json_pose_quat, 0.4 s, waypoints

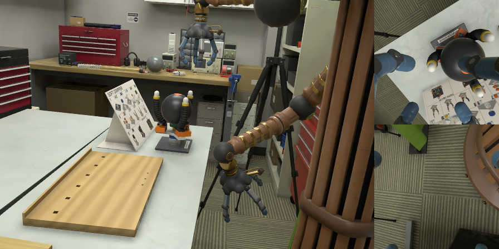R 361 16 620, 5 -52 -85, -13 84 -52, 195, tips 0 -110 179, 109 0 179, 0 109 179, -109 0 179. L 763 48 1154, 0 0 -100, -93 37 0, 89, tips 0 55 179, 55 0 179, 0 -54 179, -54 0 179. Base. Camera -601 907 1311, 82 -50 -28, -50 -86 7
{"right": {"position": [0.361, 0.016, 0.620], "rotation": [0.004, -0.071, 0.960, -0.269], "gripper": 0.195, "thumb": [0.000, -0.110, 0.179], "index": [0.109, 0.000, 0.179], "middle": [0.000, 0.109, 0.179], "ring": [-0.109, 0.000, 0.179]}, "left": {"position": [0.763, 0.048, 1.154], "rotation": [0.001, 0.559, -0.829, -0.001], "gripper": 0.089, "thumb": [0.000, 0.055, 0.179], "index": [0.055, 0.000, 0.179], "middle": [0.000, -0.054, 0.179], "ring": [-0.054, 0.000, 0.179]}, "base": [0.000, 0.000, 0.000]}

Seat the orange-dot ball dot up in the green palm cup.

{"done": true}
